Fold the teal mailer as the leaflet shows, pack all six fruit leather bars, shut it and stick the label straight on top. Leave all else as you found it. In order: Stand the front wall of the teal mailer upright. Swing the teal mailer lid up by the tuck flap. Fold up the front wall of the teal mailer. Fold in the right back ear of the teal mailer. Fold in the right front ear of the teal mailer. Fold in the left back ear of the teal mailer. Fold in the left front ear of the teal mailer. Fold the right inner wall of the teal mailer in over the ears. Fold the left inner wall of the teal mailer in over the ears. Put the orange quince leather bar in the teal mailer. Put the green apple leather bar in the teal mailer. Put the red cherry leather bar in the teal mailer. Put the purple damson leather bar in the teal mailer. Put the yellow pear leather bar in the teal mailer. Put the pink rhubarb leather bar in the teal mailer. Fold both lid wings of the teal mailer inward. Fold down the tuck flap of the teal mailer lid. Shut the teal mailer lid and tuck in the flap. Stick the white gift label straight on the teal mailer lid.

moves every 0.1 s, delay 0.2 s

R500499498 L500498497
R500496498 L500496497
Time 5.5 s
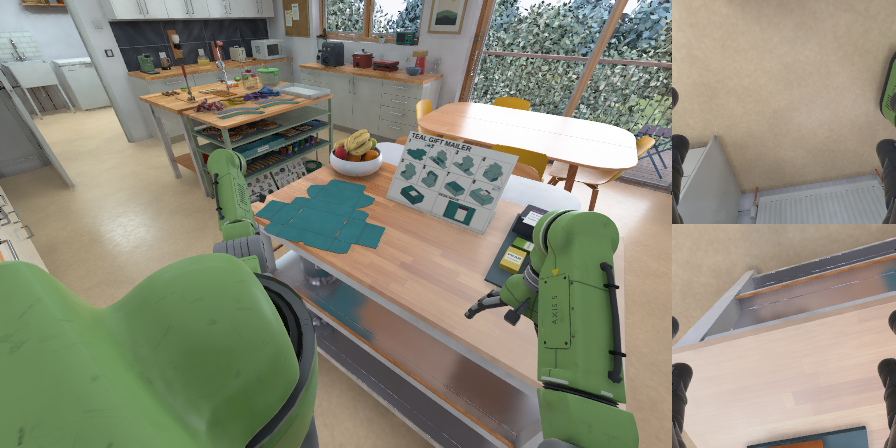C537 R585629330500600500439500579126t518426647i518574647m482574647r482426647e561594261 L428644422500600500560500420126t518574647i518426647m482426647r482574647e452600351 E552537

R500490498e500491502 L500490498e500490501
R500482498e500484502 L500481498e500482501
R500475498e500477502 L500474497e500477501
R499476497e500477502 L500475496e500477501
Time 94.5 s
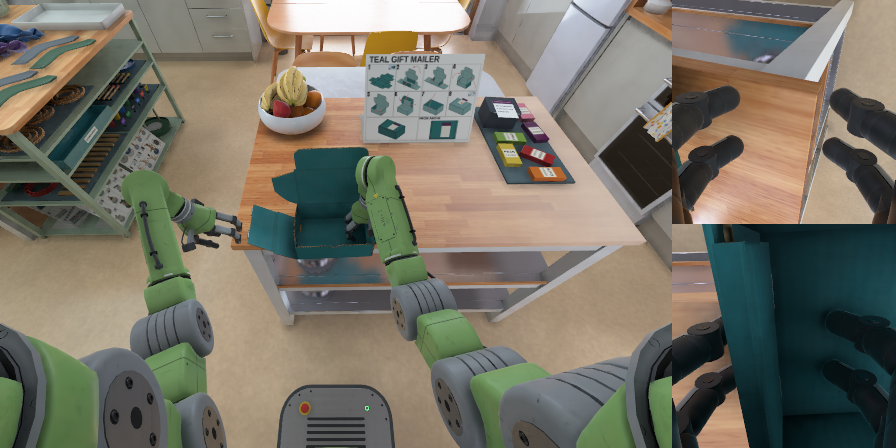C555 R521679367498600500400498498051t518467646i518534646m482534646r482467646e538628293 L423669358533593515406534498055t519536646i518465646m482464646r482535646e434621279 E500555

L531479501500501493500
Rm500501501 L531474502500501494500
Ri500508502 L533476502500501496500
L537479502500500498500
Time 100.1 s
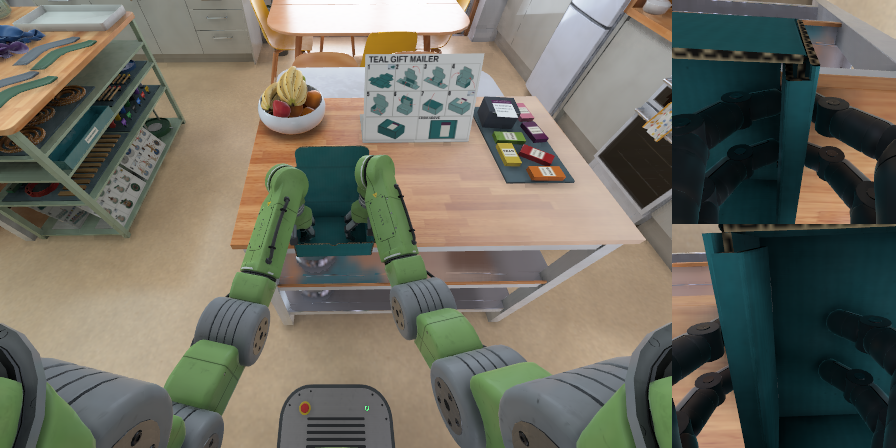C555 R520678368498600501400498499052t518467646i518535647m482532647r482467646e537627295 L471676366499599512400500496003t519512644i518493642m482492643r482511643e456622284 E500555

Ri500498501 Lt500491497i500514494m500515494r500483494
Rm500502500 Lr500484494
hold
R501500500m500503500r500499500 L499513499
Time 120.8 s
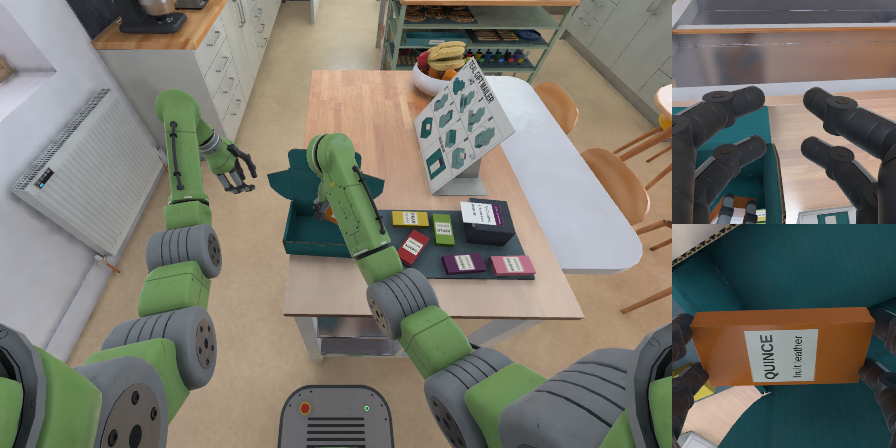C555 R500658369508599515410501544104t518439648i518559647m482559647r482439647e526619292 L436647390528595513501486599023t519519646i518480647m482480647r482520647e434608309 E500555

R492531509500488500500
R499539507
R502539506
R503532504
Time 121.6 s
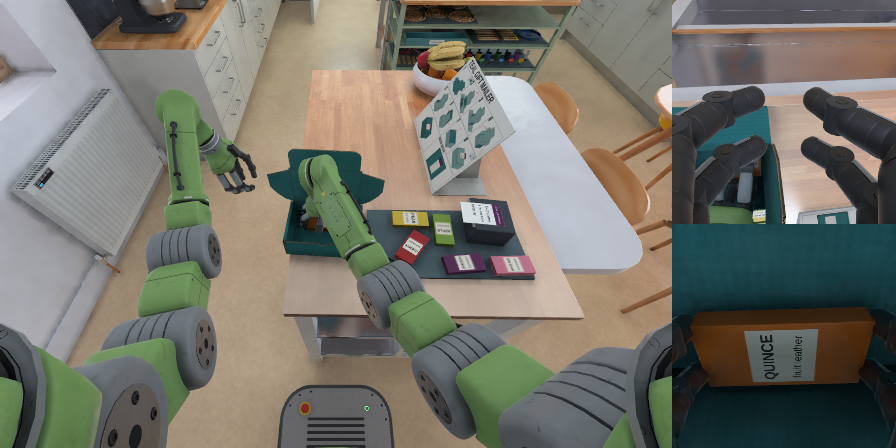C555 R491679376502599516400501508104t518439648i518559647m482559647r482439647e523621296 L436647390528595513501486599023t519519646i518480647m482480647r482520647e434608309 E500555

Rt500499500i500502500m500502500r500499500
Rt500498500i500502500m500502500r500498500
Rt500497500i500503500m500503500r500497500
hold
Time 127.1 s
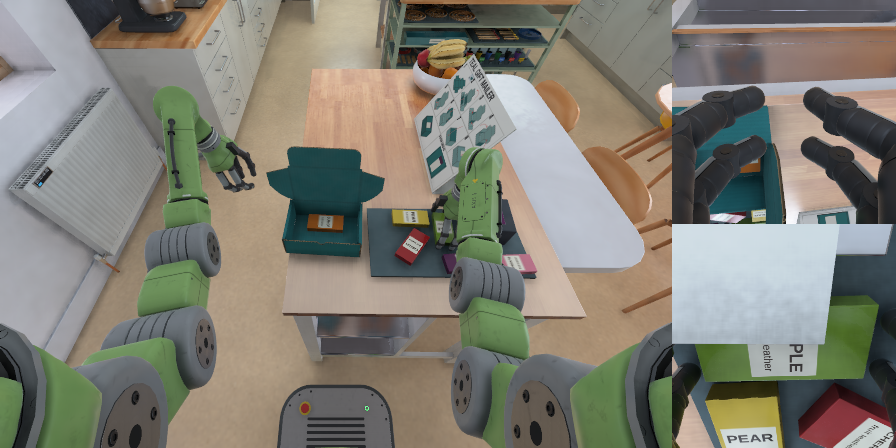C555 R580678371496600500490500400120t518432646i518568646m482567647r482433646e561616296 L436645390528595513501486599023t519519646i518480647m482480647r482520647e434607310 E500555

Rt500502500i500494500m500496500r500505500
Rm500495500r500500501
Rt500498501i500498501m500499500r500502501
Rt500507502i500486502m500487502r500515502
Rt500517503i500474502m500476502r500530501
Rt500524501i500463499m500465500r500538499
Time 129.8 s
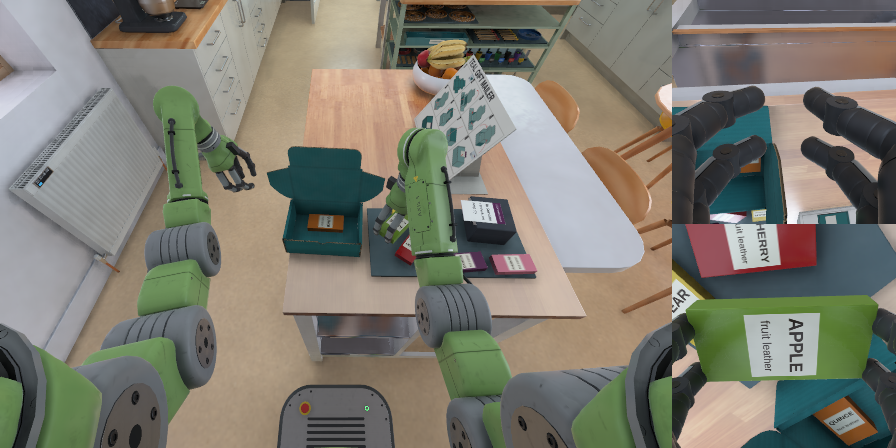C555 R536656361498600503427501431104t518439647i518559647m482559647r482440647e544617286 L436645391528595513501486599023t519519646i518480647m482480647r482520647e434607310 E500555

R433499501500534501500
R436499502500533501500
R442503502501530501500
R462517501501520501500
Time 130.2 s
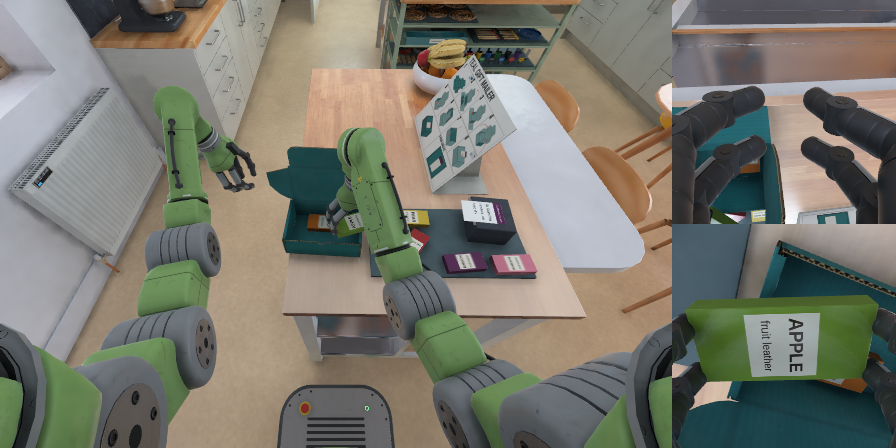C555 R507656363500600503403500476104t518439647i518559647m482559647r482440647e531619291 L436645390528595513501486599023t519519646i518480647m482480647r482520647e434607309 E500555

R482532499501510501500
R496540498
R501540498
R502532498
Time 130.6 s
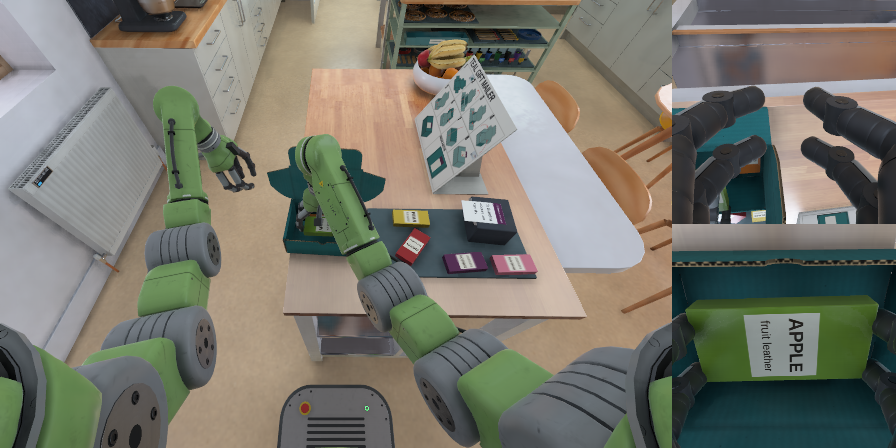C555 R490664364501600503400501507104t518439647i518559647m482559647r482440647e523621295 L436645390528595513501486599023t519519646i518480647m482480647r482520647e435607309 E500555

R501522499t500515501i500473501m500474501r500528501
R501511499t500505501i500491501m500491501r500509501
R501503499t500499500i500501500m500501500r500499500
Rt500499500i500501500m500501500r500499500
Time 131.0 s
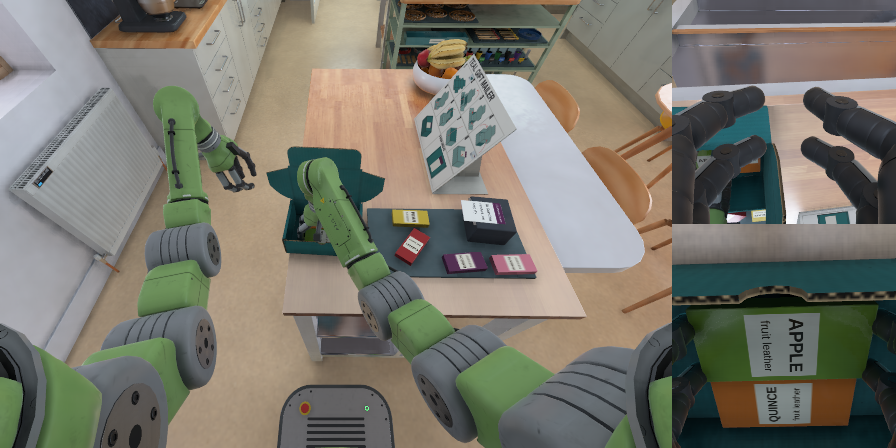C555 R489677364501600503400500508104t518439647i518559647m482559647r482440647e523626293 L436645390528595513501486599023t519519646i518480647m482480647r482520647e434607309 E500555

Rt500499500i500502500m500502500r500499500
Rt500498500i500502500m500502500r500498500
Rt500496500i500505500m500504500r500496500
Rm500504500
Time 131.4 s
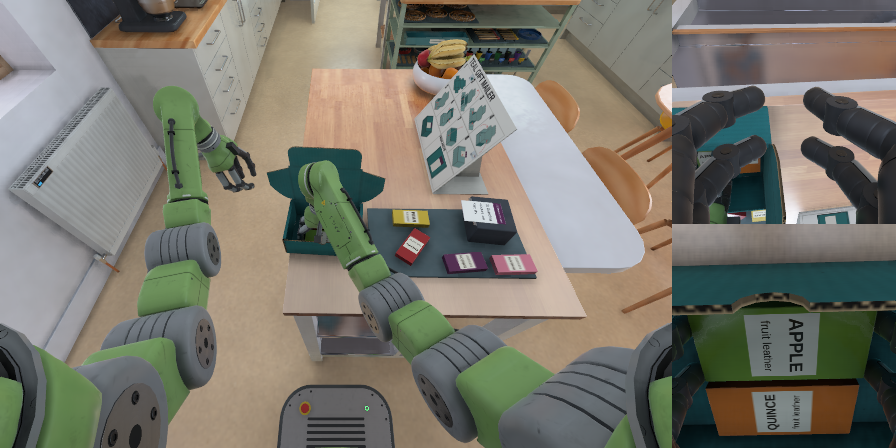C555 R490679364500600504400500507109t518437647i518562647m482562647r482437646e524626292 L436645390528595513501487599023t519519646i518480647m482480647r482520647e434607310 E500555

Ri500503500
hold
hold
hold
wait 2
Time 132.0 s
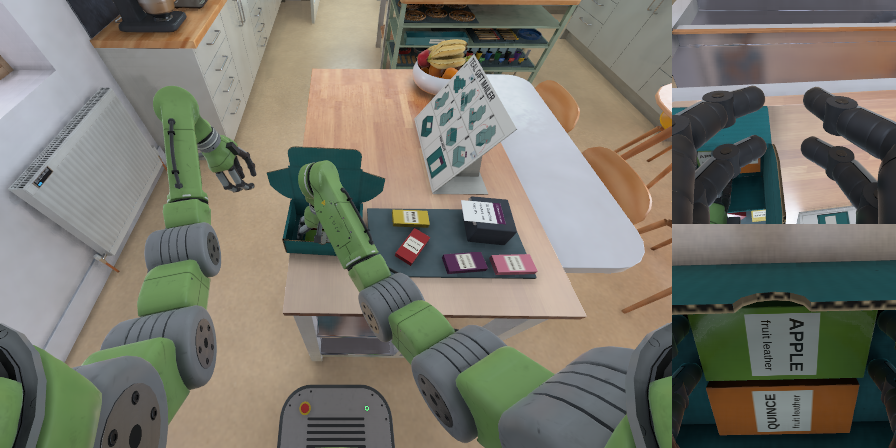C555 R490679364500600504400500507118t518433647i518567646m482567647r482433646e524626293 L436645390528595513501487599023t519519646i518480647m482480647r482520647e434607310 E500555

hold
R502499499
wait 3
R501483498
R501466498
R502454498
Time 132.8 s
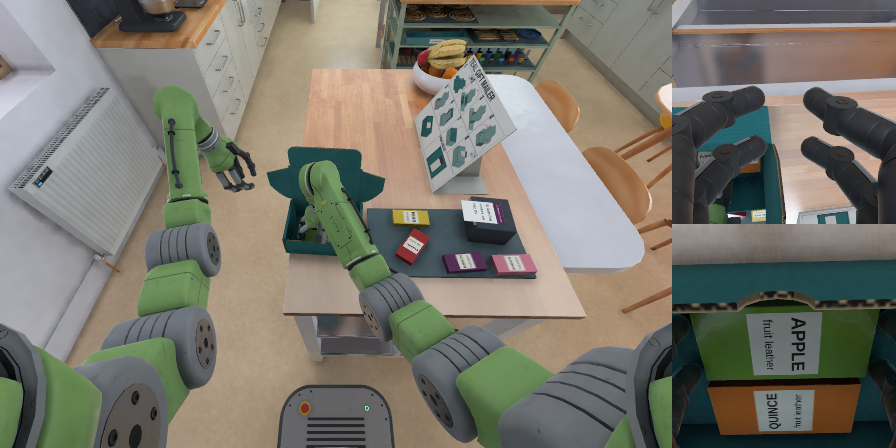C555 R490679364500600504400500507118t518433647i518567646m482567647r482433646e524626293 L436645390528595513501486599023t519519646i518480647m482480647r482520647e434607310 E500555

R505453498499501500500t500503499i500497500m500497500r500503500
R513464498499504500500t500504500i500494501m500495501r500506501
R523481496499506500500t500510502i500485503m500486503r500516503
R530493495499508500500t500503500i500497500m500497500r500503500
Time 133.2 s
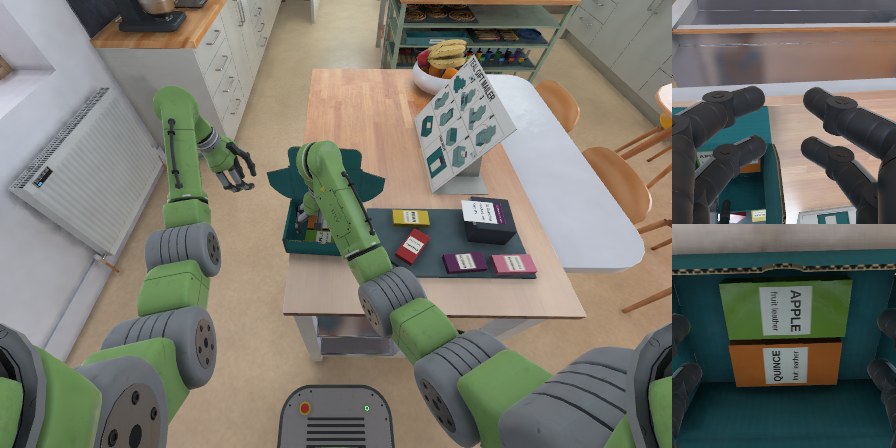C555 R490665363500600504400500507118t518433647i518567646m482567647r482433646e523622294 L436645390528595513501487599023t519519646i518480647m482480647r482520647e434607310 E500555

R532498495499508500500t500502501i500495501m500496501r500505501
R533499495499508499500t500507500i500488500m500488500r500512500
R532499495499509499500t500500499i500499499m500500499r500502499
R531499494499509500500t500502498i500500498m500501498
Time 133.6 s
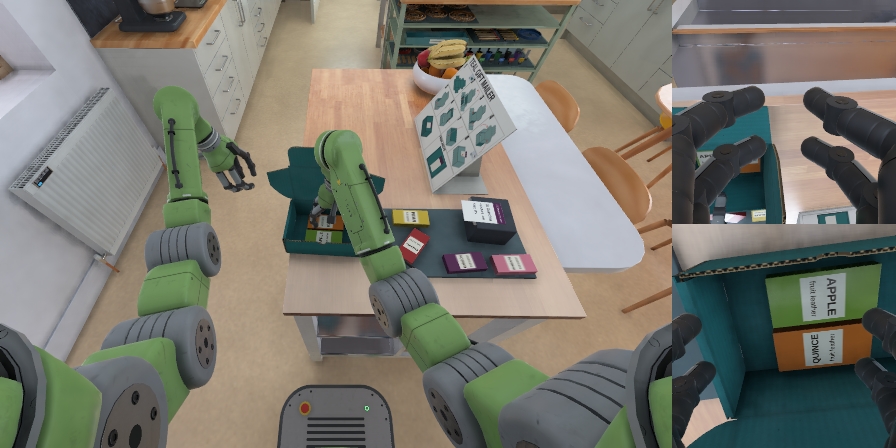C555 R501657362500600503402499518102t518440648i518558648m482558648r482442648e529621292 L436645390528595513501487599023t519519646i518480647m482480647r482520647e434607310 E500555

R531499494499508500500t500500499i500501499m500502499r500500499
R532499495499508500500t500510501i500487500m500487500r500513500
R532499495499508500500t500504500i500497500m500497500r500504500
R532499495499509500500t500505500i500499500m500497500
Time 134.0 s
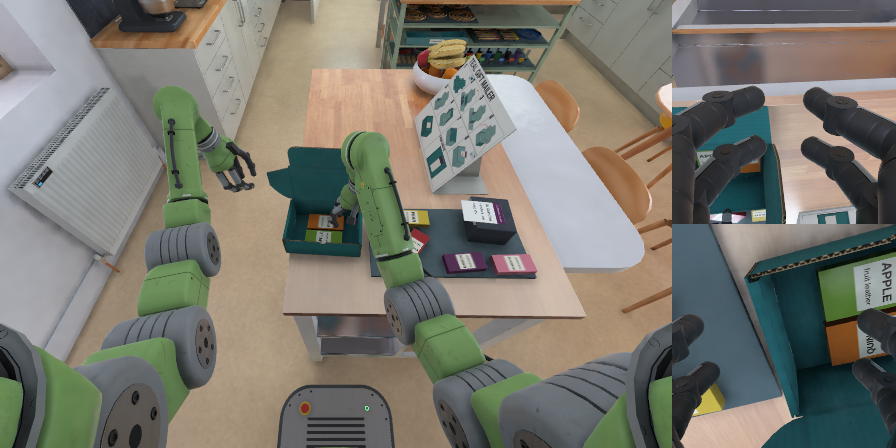C555 R513657360500600503404499529096t518442647i518554647m482556647r482446647e535623289 L436645390528595513501487599023t519519646i518480647m482480647r482520647e434607310 E500555

R532499495500509500500t500504499i500496499m500498499r500504499
R531498494500508500500t500499499i500499499m500499499r500500499
R532498494499508499500t500503500i500496500m500497500r500503500
R532499495499508499500t500504500m500497500
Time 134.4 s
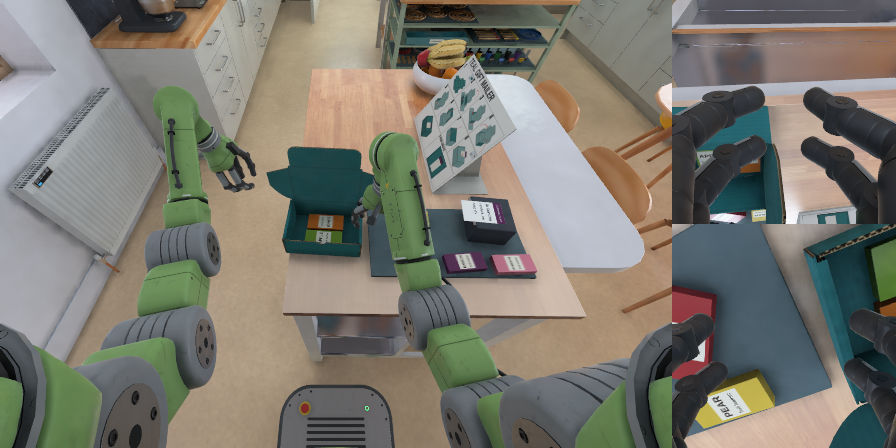C555 R528657358500600502409499543083t518450647i518548647m482549647r482452647e540623286 L436645390528595513501487599023t519519646i518480647m482480647r482520647e434607310 E500555

R531499495499509500500i500493500m500494500r500507500
R531499495499509500500t500511500i500483499m500484499r500517499
R530501495499508500500t500502500i500496500m500497500r500504500
R527505495500507500500t500504500m500498500
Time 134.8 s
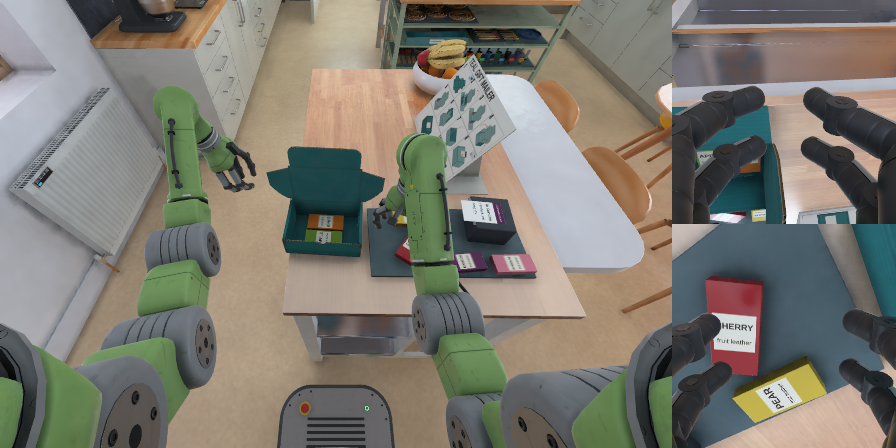C555 R542656357500600501415499553074t518454646i518544647m482545647r482456647e545622284 L436645390528595513501486599023t519519646i518480647m482480647r482520647e434607310 E500555

R522512495500506500500m500503500
R513521497
R505526499500501499500
R501517499
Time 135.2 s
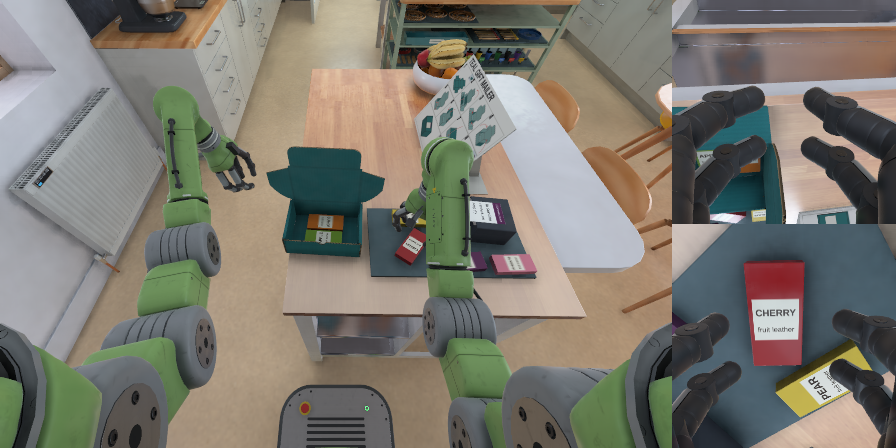C555 R552658355499600500421499562064t518459647i518538647m482539647r482462647e549624282 L436645390528595513501486599023t519519646i518480647m482480647r482520647e434607310 E500555

R500505499
hold
hold
hold
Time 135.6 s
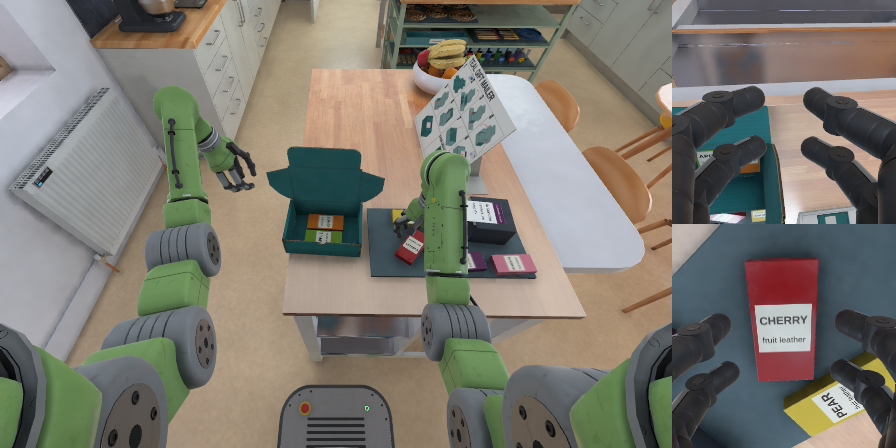C555 R554666355500600500422500563064t518460647i518540647m482540647r482460647e550629282 L436645390528595513501487599023t519519646i518480647m482480647r482520647e434607310 E500555

R501512498
R501525498e500510496
R501528499
R500523499
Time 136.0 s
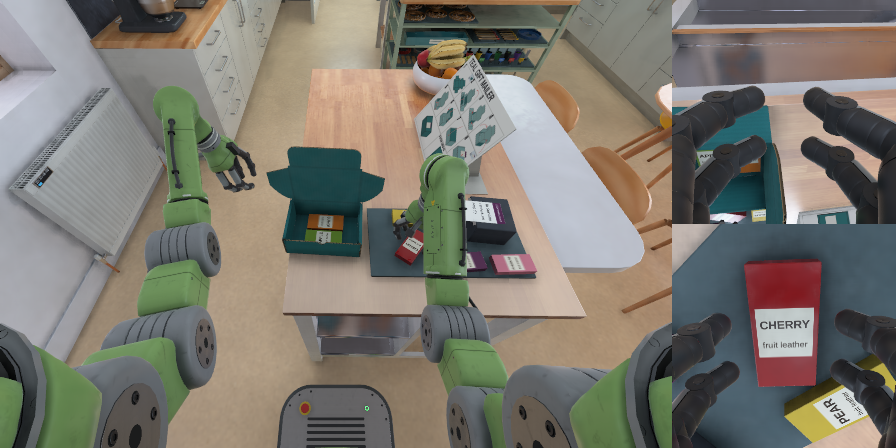C555 R554668355500600500422500563064t518460647i518540647m482540647r482460647e550631282 L436645390528595513501486599023t519519646i518480647m482480647r482520647e434607310 E500555

R500513499501499501500
hold
hold
hold
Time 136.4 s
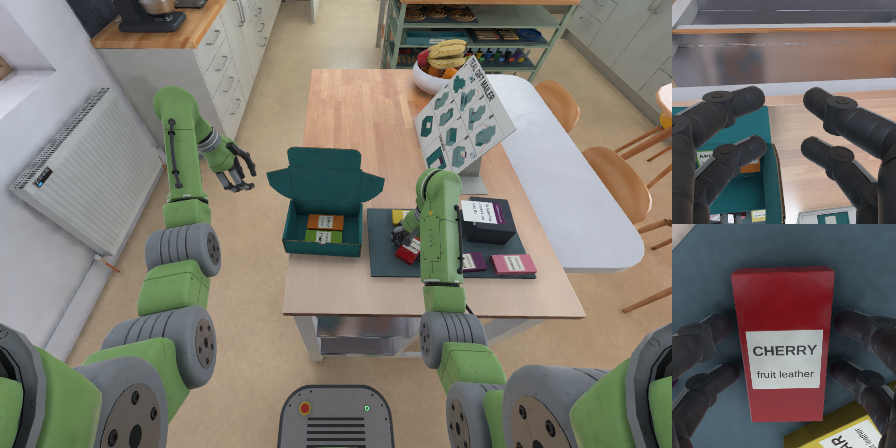C555 R554678354499600500422500562064t518460647i518540647m482540647r482460647e550634279 L436645390528595513501486599023t519519646i518480647m482480647r482520647e434607310 E500555

Rt500503500i500497500m500497500r500503500
Rt500505500i500495500m500495500r500505500
Rt500505500
Rt500505500i500495500m500495500r500505500
Rt500505500i500495500m500495500r500505500
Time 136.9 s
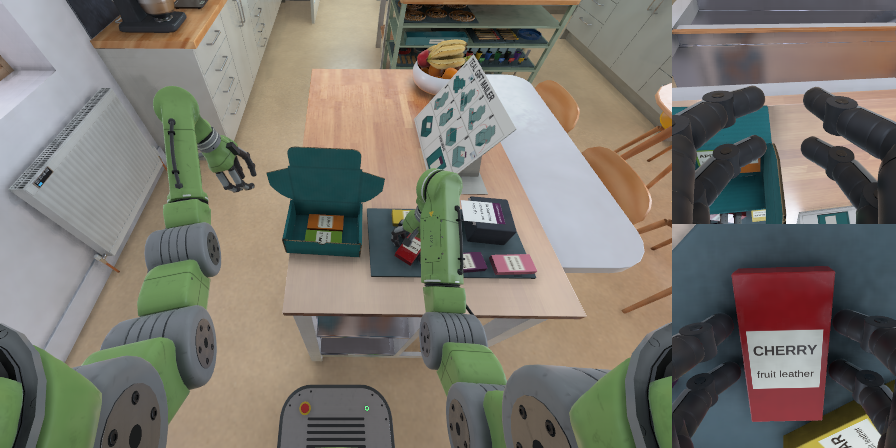C555 R554678355499600500422499562060t518462647i518538647m482538647r482462647e550634279 L436645390528595513501486599023t519519646i518480647m482480647r482520647e434607310 E500555

Rt500501500i500499500m500499500r500501500
Rt500506499i500490498m500491498r500509498
Rt500514497i500479495m500479495r500520495
Rt500521494i500469490m500469490r500531490
Rm500471491
R500496499r500529491
R500484499i500472491r500528491
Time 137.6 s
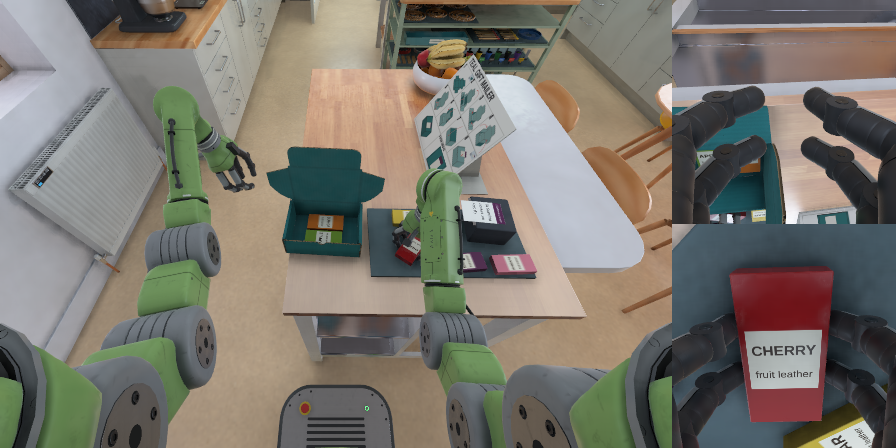C555 R554678354499600500422499562048t518468646i518532646m482532646r482468646e550634279 L436645390528595513501487599023t519519646i518480647m482480647r482520647e434607310 E500555

R500471499t500518495i500473492m500473492r500527492
R500464499m500474492
R500466499
R500479499
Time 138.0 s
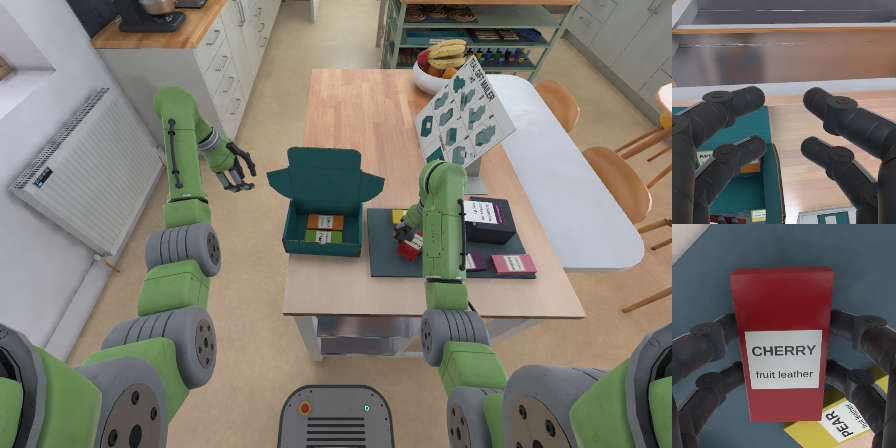C555 R554670354499600501422499562048t518468646i518532646m482532646r482468646e550632280 L436645390528595513501487599023t519519646i518480647m482480647r482520647e434607310 E500555

R501492499i500474492m500474493r500526492
hold
hold
R496487500
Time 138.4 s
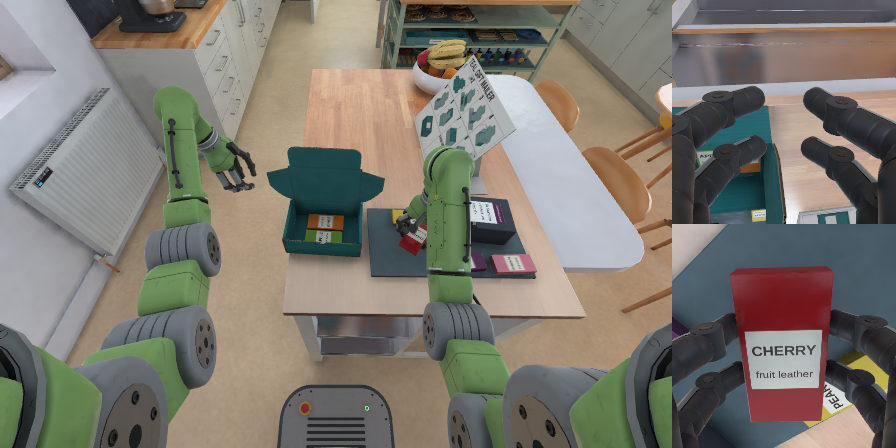C555 R554663355499600500422499562048t518468646i518532646m482532646r482468646e550627282 L436645390528595513501486599023t519519646i518480647m482480647r482520647e434607310 E500555

R489477501500498500500
R471480504500493499500
R452490507500488499500
R441496510500486500500
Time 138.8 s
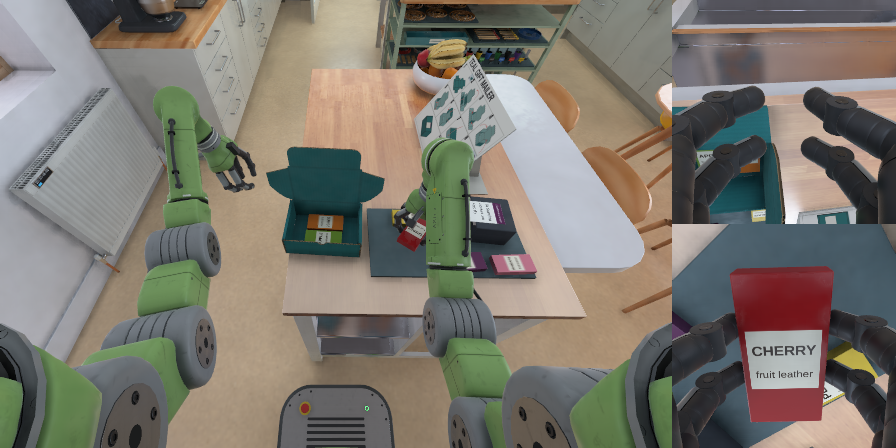C555 R551658355500600500420499560048t518468646i518532646m482532646r482468646e549624282 L436645390528595513501487599023t519519646i518480647m482480647r482520647e434607310 E500555

R438499512500486501500
R438499512500485501500
R438499511500485501500
R438499510501485501500
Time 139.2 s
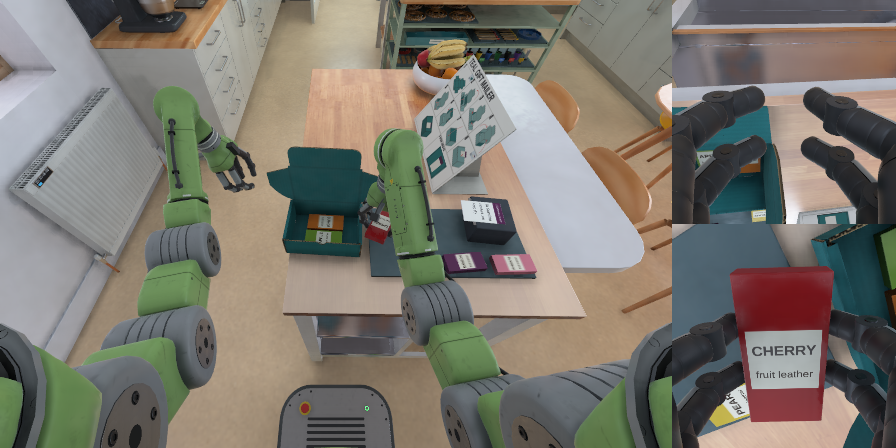C555 R526657360500600500410500543048t518468646i518532646m482532646r482468646e541621288 L436645390528595513501486599023t519519646i518480647m482480647r482520647e434607310 E500555

R438498510501486501500
R438498510501486501500
R441500510501486501500
R455510509501489501500
